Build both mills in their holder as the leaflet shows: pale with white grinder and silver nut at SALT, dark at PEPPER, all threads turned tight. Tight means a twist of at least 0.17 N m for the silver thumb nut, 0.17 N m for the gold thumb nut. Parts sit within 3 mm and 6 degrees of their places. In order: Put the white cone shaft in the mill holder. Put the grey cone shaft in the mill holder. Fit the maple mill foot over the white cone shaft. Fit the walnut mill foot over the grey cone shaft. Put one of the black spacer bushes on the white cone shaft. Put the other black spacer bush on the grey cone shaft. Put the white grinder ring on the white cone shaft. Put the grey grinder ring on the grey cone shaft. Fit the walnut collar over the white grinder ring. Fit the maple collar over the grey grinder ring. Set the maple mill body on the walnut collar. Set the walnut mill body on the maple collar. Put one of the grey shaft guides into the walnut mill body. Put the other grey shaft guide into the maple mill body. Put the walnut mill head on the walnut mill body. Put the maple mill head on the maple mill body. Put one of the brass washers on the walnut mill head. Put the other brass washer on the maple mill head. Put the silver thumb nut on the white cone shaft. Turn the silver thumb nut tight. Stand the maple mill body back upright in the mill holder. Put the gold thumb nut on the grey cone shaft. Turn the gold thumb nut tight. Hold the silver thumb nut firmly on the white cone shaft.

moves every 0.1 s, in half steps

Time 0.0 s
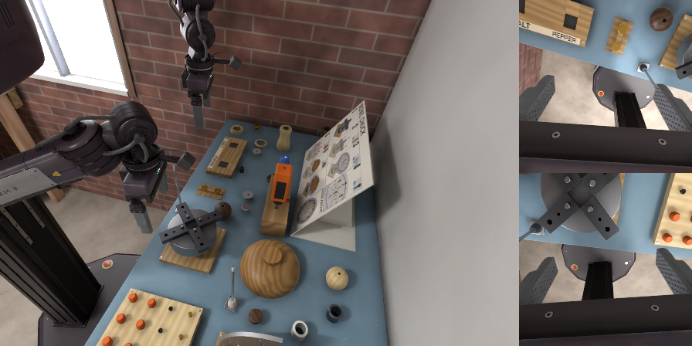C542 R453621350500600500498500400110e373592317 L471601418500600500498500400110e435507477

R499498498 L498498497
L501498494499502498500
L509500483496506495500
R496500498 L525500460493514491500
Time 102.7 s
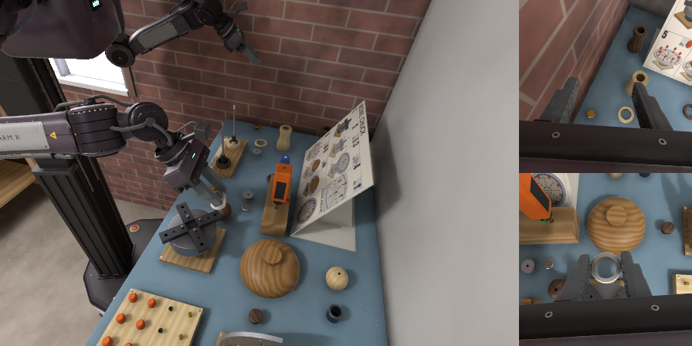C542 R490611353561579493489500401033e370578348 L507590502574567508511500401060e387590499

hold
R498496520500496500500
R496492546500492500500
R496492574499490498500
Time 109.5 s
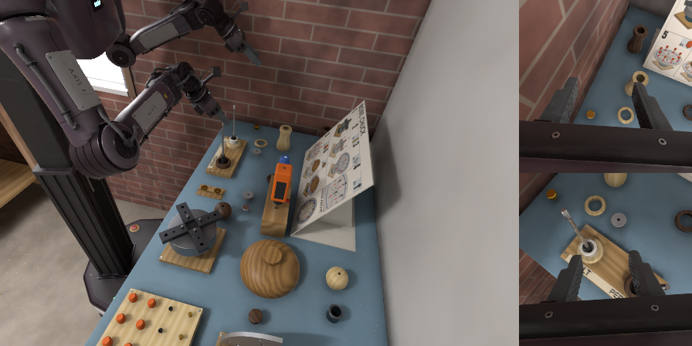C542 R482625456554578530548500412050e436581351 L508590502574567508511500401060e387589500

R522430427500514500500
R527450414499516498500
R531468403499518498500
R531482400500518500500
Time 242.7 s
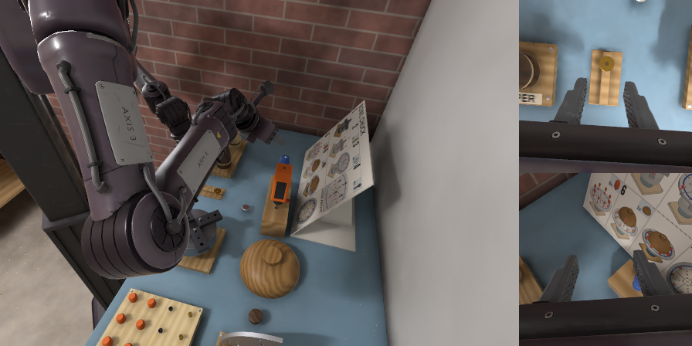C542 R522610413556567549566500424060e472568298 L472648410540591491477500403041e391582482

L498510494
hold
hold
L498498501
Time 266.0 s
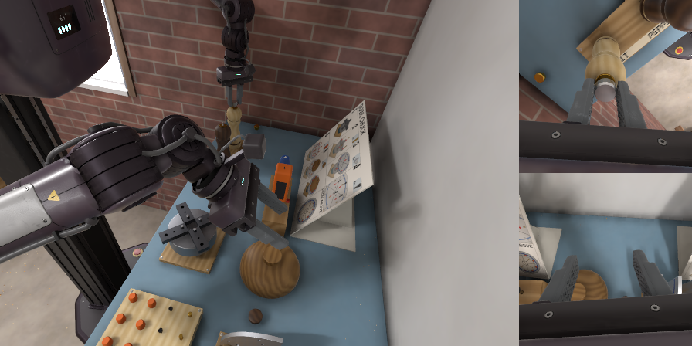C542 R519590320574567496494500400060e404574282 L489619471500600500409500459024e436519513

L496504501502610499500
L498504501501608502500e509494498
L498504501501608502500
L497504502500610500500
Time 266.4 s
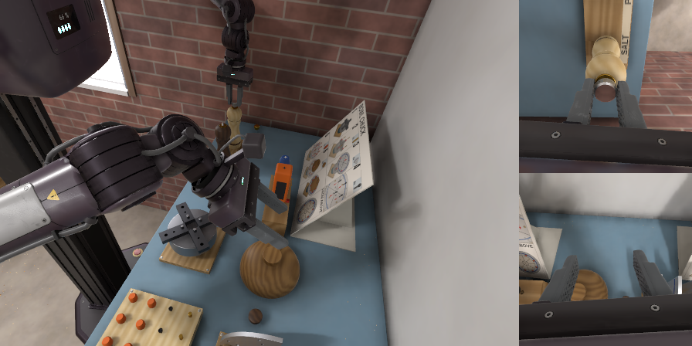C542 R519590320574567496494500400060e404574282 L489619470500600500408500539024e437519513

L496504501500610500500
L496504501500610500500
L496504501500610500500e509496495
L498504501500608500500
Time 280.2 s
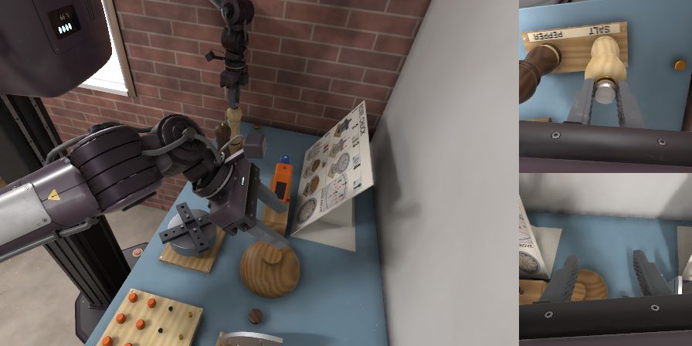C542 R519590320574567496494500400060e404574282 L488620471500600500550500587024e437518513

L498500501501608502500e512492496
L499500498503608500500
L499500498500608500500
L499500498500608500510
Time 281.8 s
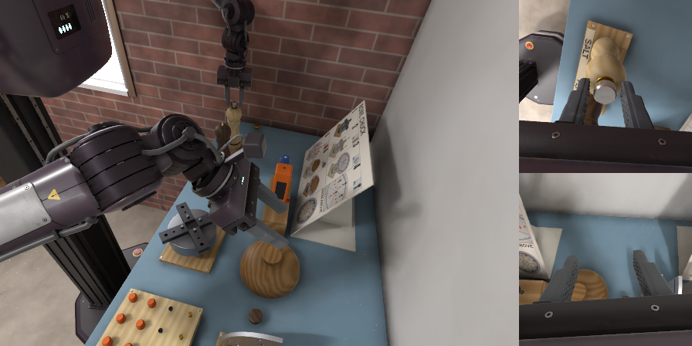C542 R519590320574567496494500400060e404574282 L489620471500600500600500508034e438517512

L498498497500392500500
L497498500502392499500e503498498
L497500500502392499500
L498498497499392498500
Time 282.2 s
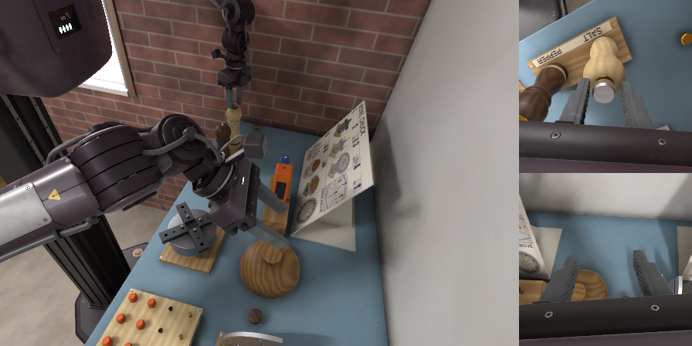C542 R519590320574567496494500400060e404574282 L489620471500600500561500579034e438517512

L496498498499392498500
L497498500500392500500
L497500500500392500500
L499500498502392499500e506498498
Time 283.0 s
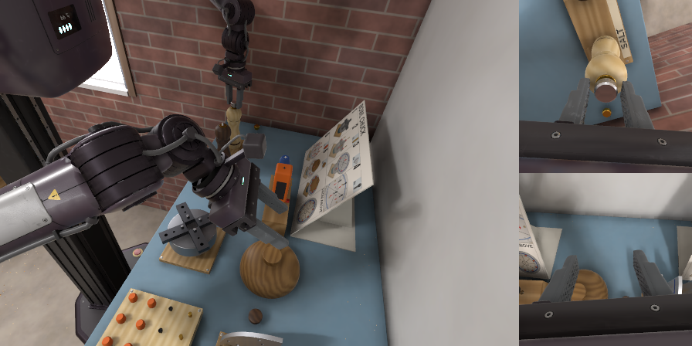C542 R519590320574567496494500400060e404574282 L489620471500600500415500552034e437519513

L497500500499392498500
L497498500502392499500e504498499
L497498500502392499500
L499498498500392500500
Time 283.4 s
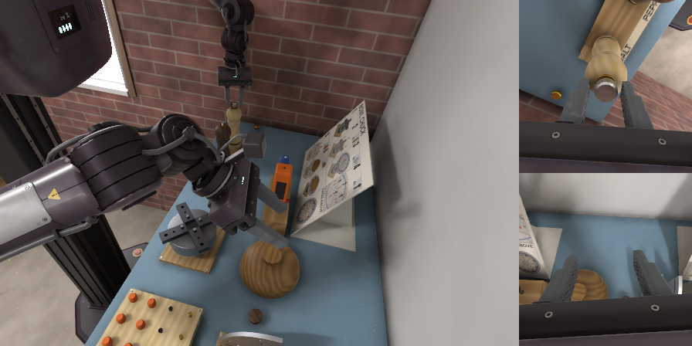C542 R519590320574567496494500400060e404574282 L489620471501600501404501472034e436519513

L497498500500392500500
L499498498500392500500
L499498498499392498500e504496499
L496500498499392498500
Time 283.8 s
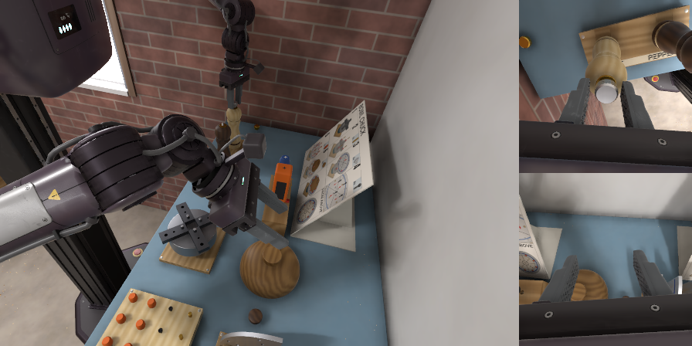C542 R519590320574567496494500400060e404574282 L489620471500600500457500410034e436520513

L497498500500392500500
L497498500500392500493
L497498500500392500500
L497500500500398500500
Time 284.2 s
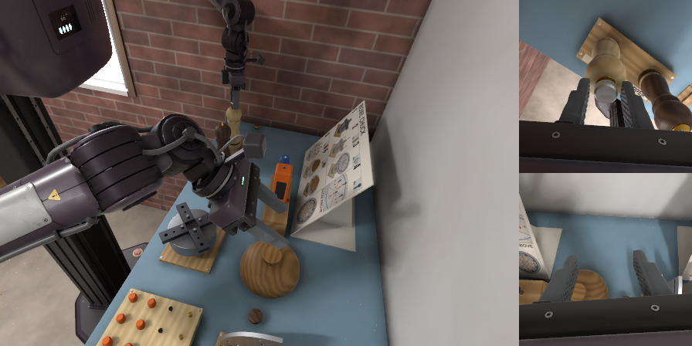C542 R519590320574567496494500400060e404574282 L488620471500600500538500408034e436520513

L499498498500438500500
L498498497500488500500
L499498498500544500493
L497498500500588500500
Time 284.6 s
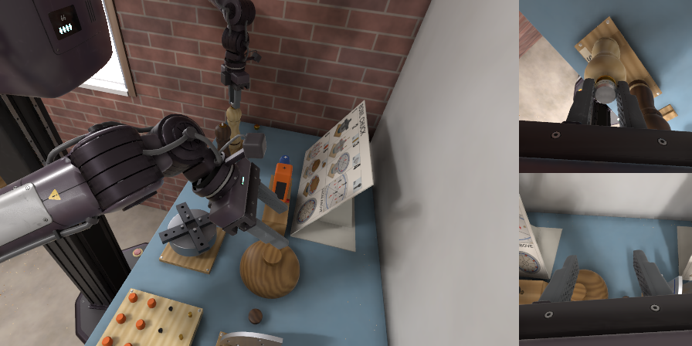C542 R519590320574567496494500400060e404574282 L489620471500600500549501413024e436521513

L497498500500604500493e506492498
L497498500500608500500
L497500500500610500500
L497500500500608500500
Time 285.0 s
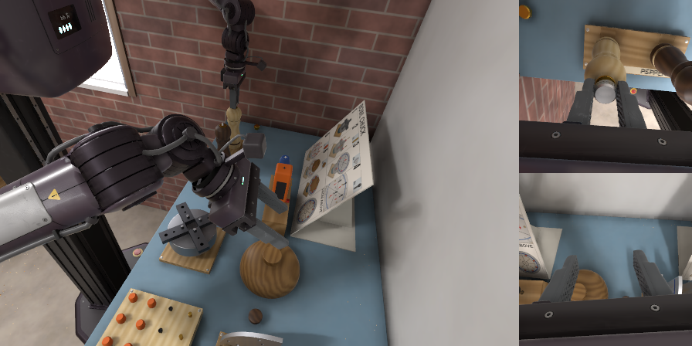C542 R519590320574567496494500400060e404574282 L489620471500600500469500405024e436520513

L497500500500608500500
L497500500500608500500
L497500500500608500500e508494497
L497500500503608500500
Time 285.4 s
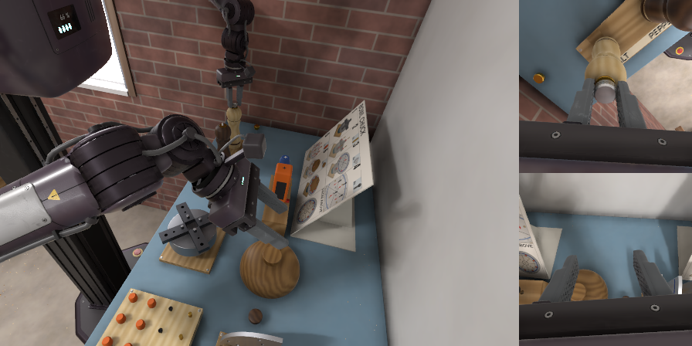C542 R519590320574567496494500400060e404574282 L489620471500600500409500459024e436519513

L497500500503610500500
L497500500500610500500
L497500500500608500500
L497500500500608500500
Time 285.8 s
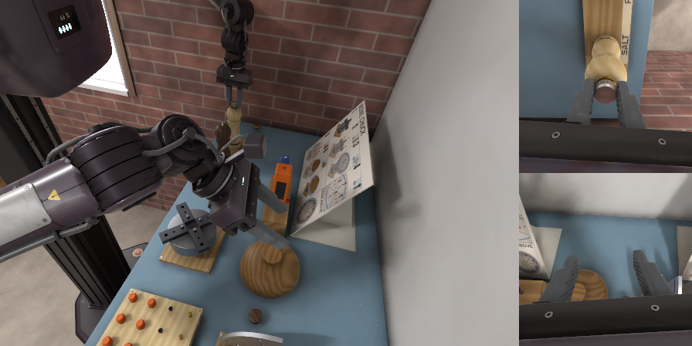C542 R519590320574567496494500400060e404574282 L488620471501600500408501540024e436519513

L498500501501608502500e510492497
L498500501501608502500
L498500501501608502500
L497500500501608502500
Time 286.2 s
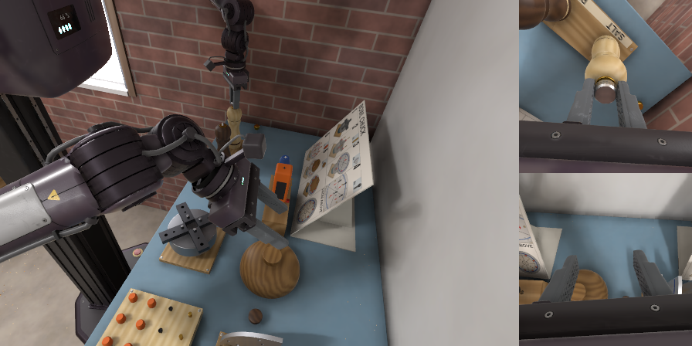C542 R519590320574567496494500400060e404574282 L489620471500600500469500595024e437518513

L497500500501608502500
L497500500500608500500
L497500500500608500500e508492497
L497500500500610500500
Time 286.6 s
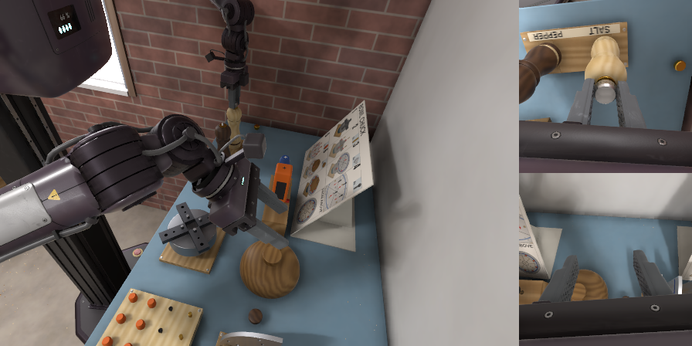C542 R519590320574567496494500400060e404574282 L488620471500600500549500587024e437518512

L500500500500610500500
L499500498500608500500
L497500500502608499500
L497500500502608499510
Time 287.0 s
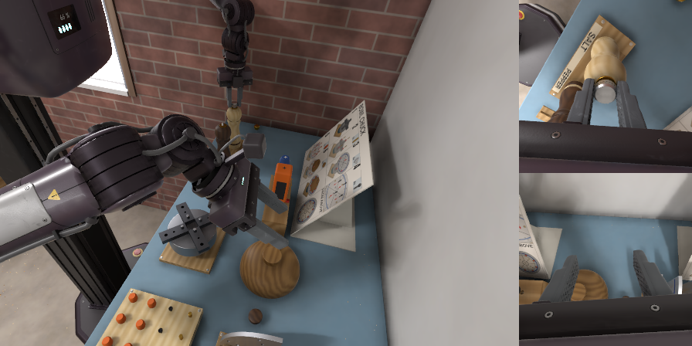C542 R519590320574567496494500400060e404574282 L488620471500600500598500521024e437517512

L498500501500608500500e512492496
L500500500501600502500
L499500498501562502500
L497498500500520500500
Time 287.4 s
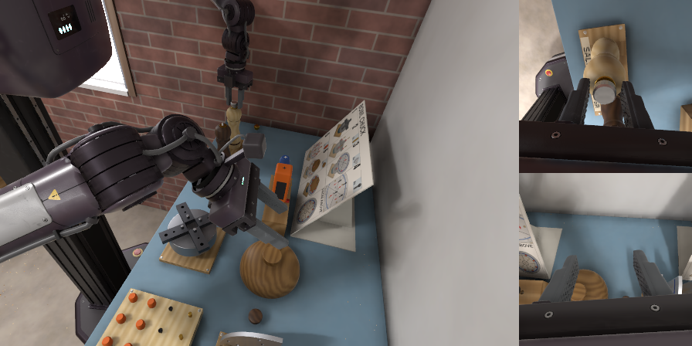C542 R519590320574567496494500400060e404574282 L489620471500600500589501455034e439516512

hold
hold
L497498500500500500500
hold
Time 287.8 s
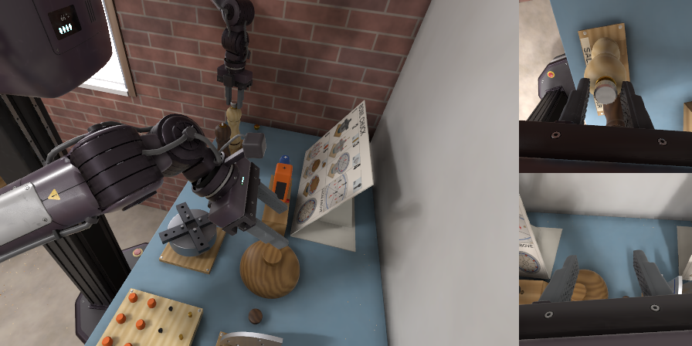C542 R519590320574567496494500400060e404574282 L488620471500600500589500454034e438516512

hold
L499498498500454500500
L496498498500406500500
L496500498502392499500
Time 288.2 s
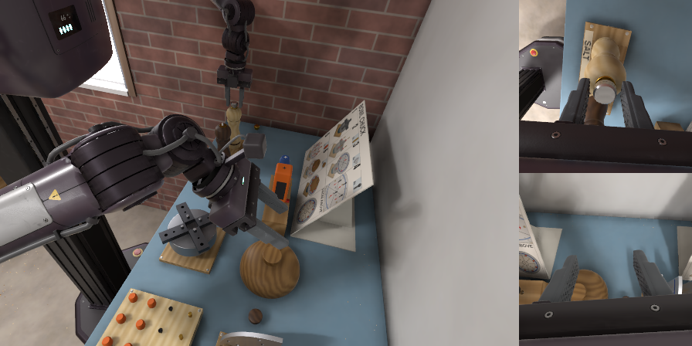C542 R519590320574567496494500400060e404574282 L488620471499600500600501498034e438517512

L497500500502392499500
L499498498499392498500e503500498
L499498498499392498500
L499498498500392500500
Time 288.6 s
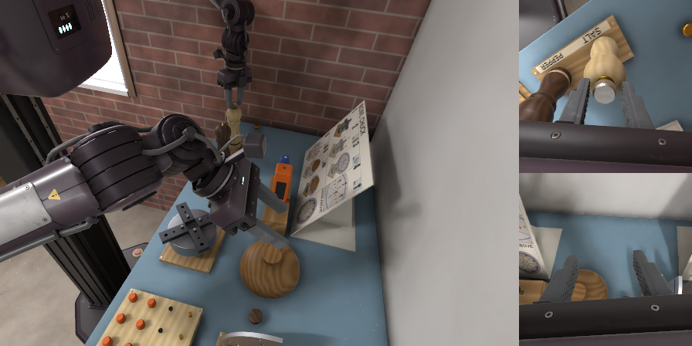C542 R519590320574567496494500400060e404574282 L488620471500600500569500572034e438517512

L497498500500392500500
L496498498502392499500
L496498498502392499500
L499498498499392498500e503498498
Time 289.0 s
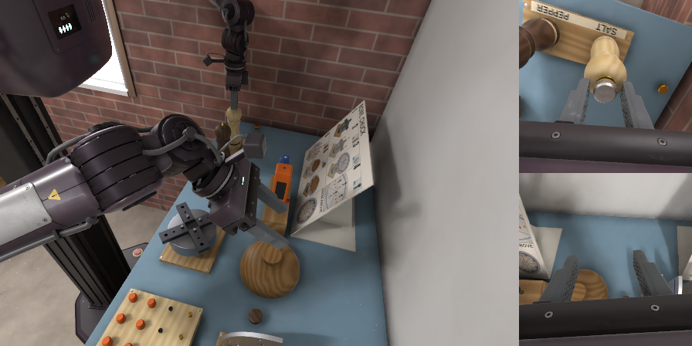C542 R519590320574567496494500400060e404574282 L488620471500600500492500600034e437519513

L499500498499392498500
L499498498500392500500
L497498500500392500500
L497500500500392500500
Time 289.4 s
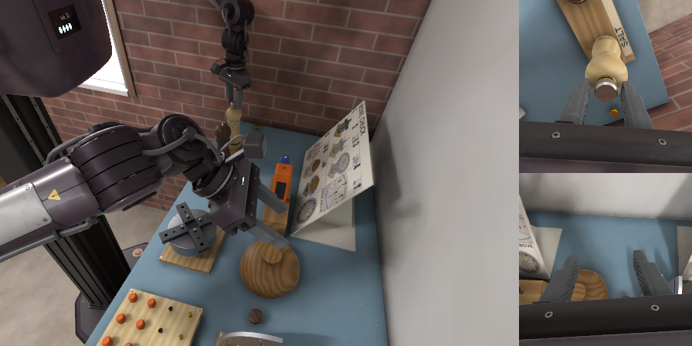C542 R519590320574567496494500400060e404574282 L489620471500600500421501561034e437519513

L497500500500392500500
L497498500502392499500e506498498
L497498500502392499500
L499498498500392500500
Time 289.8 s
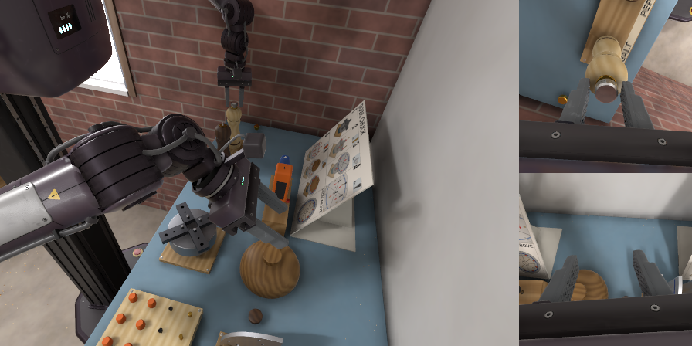C542 R519590320574567496494500400060e404574282 L488620471501600501402501482034e437519513

L497498500500392500493
L499498498500392500500
L497500500499398498500
L497498500500438500500
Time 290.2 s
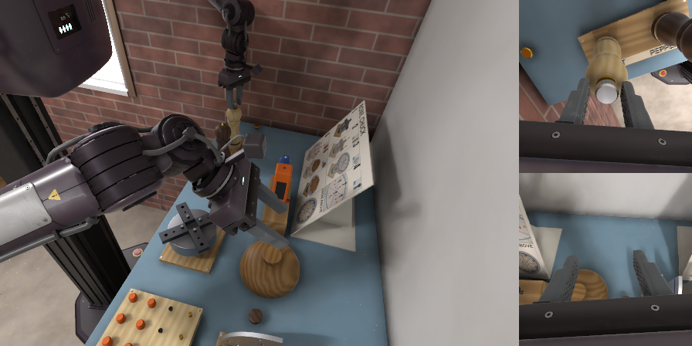C542 R519590320574567496494500400060e404574282 L488620471500600501442501419032e436520513

L496498498500488500500
L499498498500544500493e506494498
L497500500500588500500
L499500498500604500500
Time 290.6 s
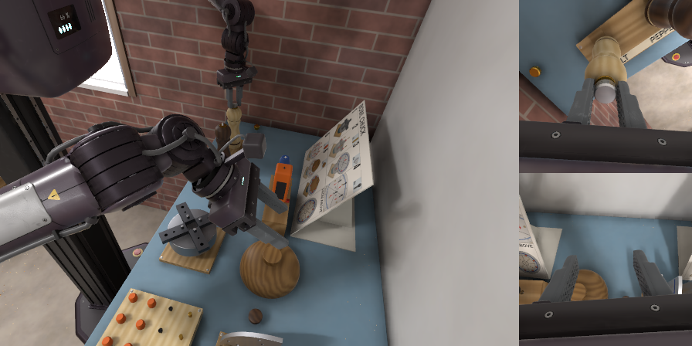C542 R519590320574567496494500400060e404574282 L489620471500600500414500450025e436520513

L497500500500608500500
L497502500500608500493
L497502500500608500504e509496495
L497502500501608502500
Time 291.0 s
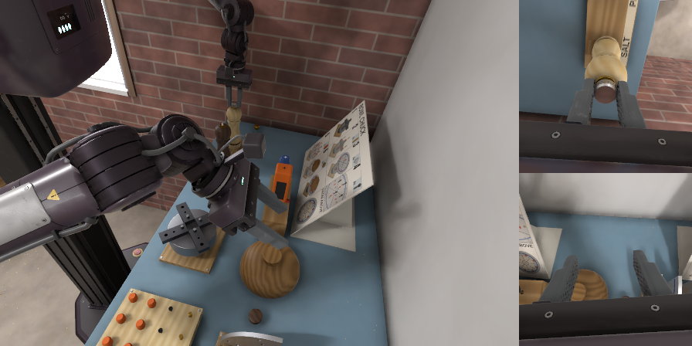C542 R519590320574567496494500400060e404574282 L489620471501600500405501530024e436519513

L497504500501608502500
L497504500500610500500
L497504500500608500500
L498504501500608500500e509494495
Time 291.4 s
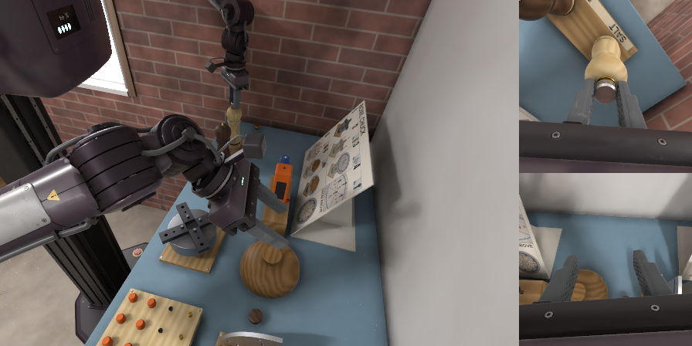C542 R519590320574567496494500400060e404574282 L489620470500600500459500591024e437519513

L497504502501610502500
L497504500500610500500
L497504500500610500500
L497504500500608500500
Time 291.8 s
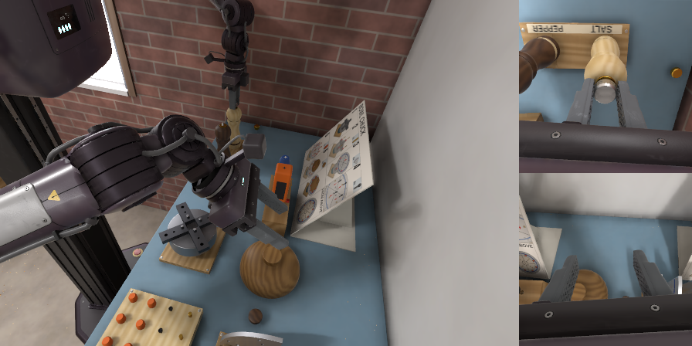C542 R519590320574567496494500400060e404574282 L489621471500600500540500592025e437518512

L497502500501610502500e510494497
L497502500501610502500
L498500501500610500500
L497500500500610500500
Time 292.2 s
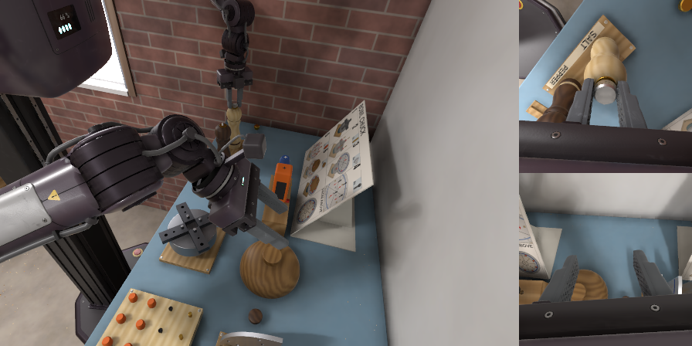C542 R519590320574567496494500400060e404574282 L489621471500600500591500542025e438517512

L497500500500610500500e508492497
L497500500500610500500
L497500500500602500500
L497500500500564500500
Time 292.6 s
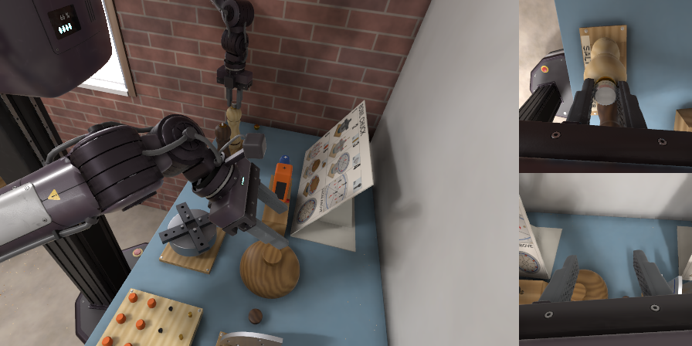C542 R519590320574567496494500400060e404574282 L488621471500600500591500458025e438516512

hold
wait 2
L497500500500502500517
L499496498
L497482500500500500500
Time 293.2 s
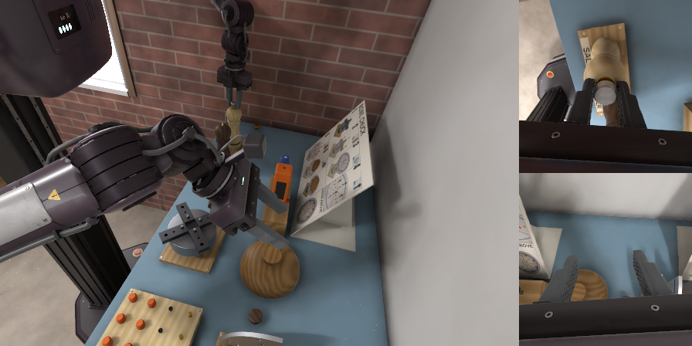C542 R519590320574567496494500400060e404574282 L488621471500600500589500454024e438516512

L500466503500498500500
L510452513500492500500
L518450527500486500500
L534470550500482500500
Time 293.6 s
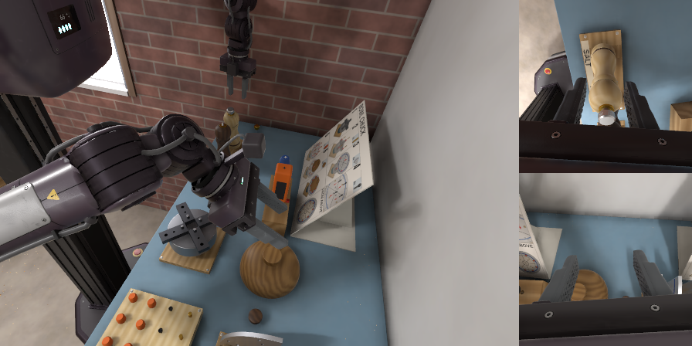C542 R519590320574567496494500400060e404574282 L492611475500600500592499461041e435515513

L548494569501480502500
L552516574501480502500
L548534569502484499500e533498487
L537556555502488499500e539502485
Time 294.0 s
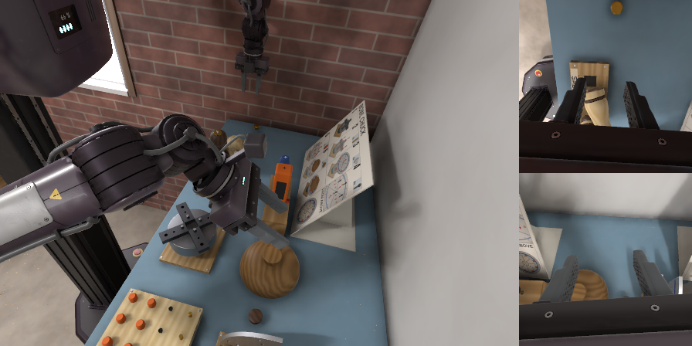C542 R520590320574567496495500400060e404574282 L503617491500600500597500474041e439515512

L526570540502492499500e547504482
L516582531e550510474
L513586523e549522472
L510588520e547532469
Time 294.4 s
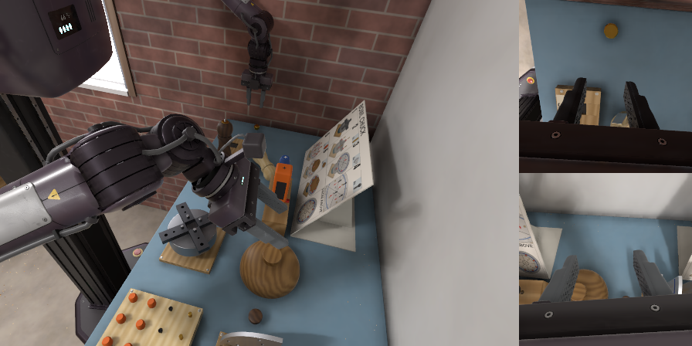C542 R519590320574567496494500400060e404574282 L508636498499600501597501477041e449518507

L509584518e544538469
L505564514499500498500e529534475
L503540508e519528482
L500518503e510512487
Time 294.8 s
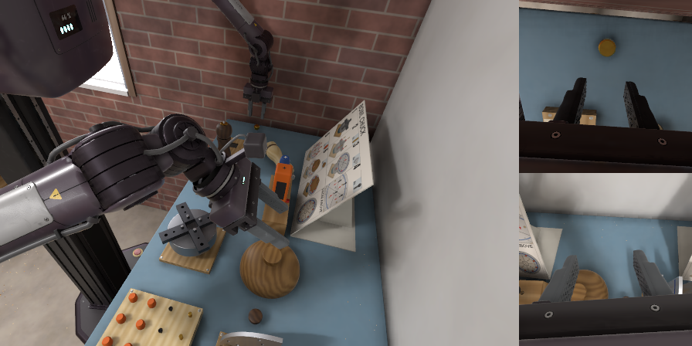C542 R519590320574567496494500400060e404574282 L510649501500600500597500476041e456525502

hold
hold
hold
hold
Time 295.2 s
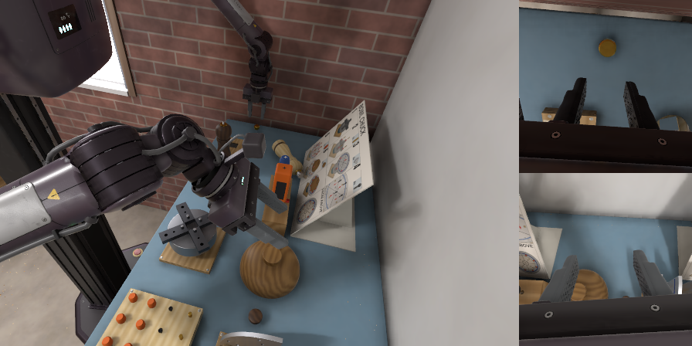C542 R519590320574567496494500400060e404574282 L509649501500600500597500477041e456525501

hold
hold
hold
hold
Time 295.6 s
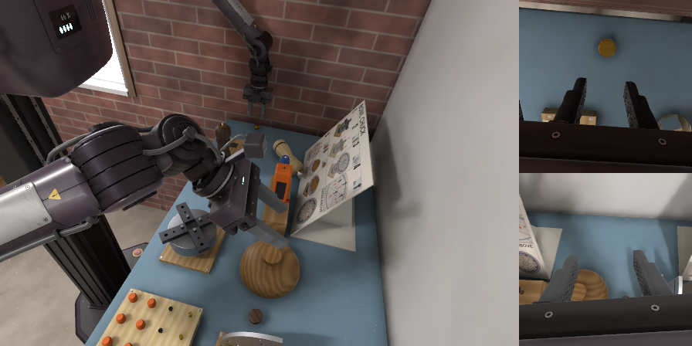C542 R519590320574567496494500400060e404574282 L509649501500600500597500476041e456525501

L499498498
hold
L502498493500492500513
L509496485500476500500
L521494471502464499500
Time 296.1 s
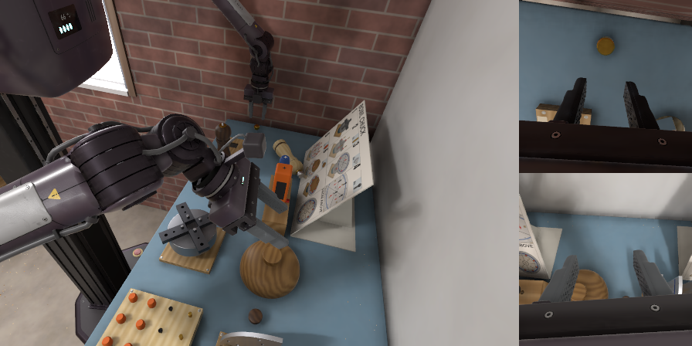C542 R519590320574567496494500400060e404574282 L511648500500600500599500485041e457525501

L533492457502462499500
L539492449500462500500
L542492450500462500500
L537492456500464500500
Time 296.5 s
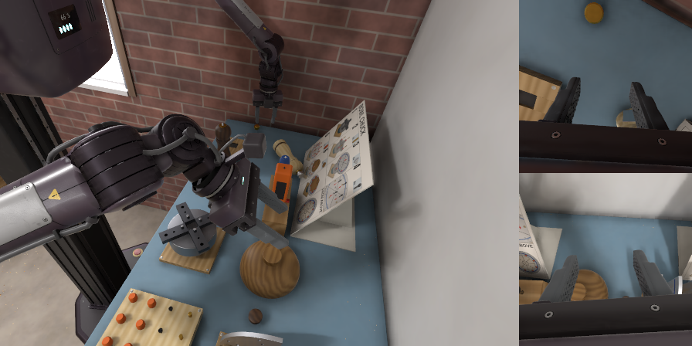C542 R519590320574567496494500400060e404574282 L520647490500600500599500515054e463528495

L524494469500464500500
L511496481500448500500
L504498492500420497500
L499498498500404497500
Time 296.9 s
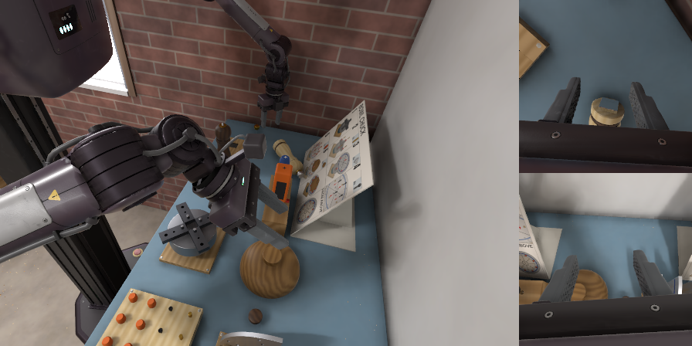C542 R519590320574567496494500400060e404574282 L524647485500600500583500556054e464531492

L496498501500398500500
L497498500500398500500
L499498498500398500500
L499498498500398500500
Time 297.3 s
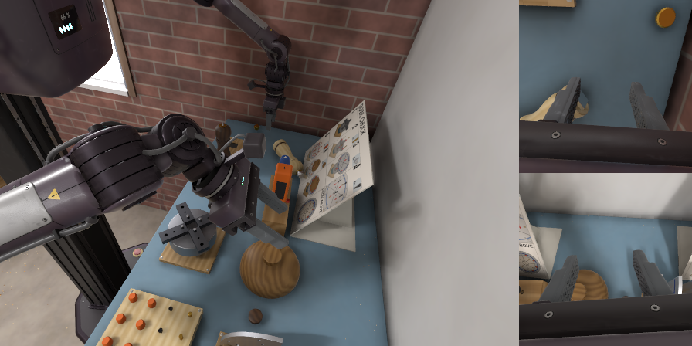C542 R519590320574567496494500400060e404574282 L524647485500600500519500598054e462535493

L497498500502398499500
L497498500502398499500
L496498498499398498500
L496498498499398498500
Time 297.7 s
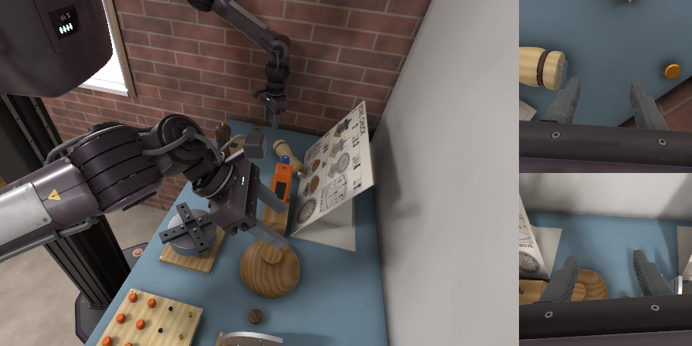C542 R519590320574567496494500400060e404574282 L524647485500600500443500582054e460539494

L497498500500398500500
L499498498500398500500e502512493
L498498497500396500500
L499498498500396500500
